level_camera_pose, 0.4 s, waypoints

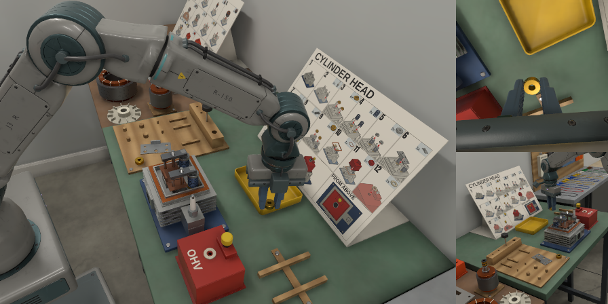R 119 568 490, 0 100 0, 100 0 8, 22. Base. Camera 1454, 3 66 75, 100 -5 0
R530642373500600500600500508022 B500500500

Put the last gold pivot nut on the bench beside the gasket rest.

R544653369501600499599499484009
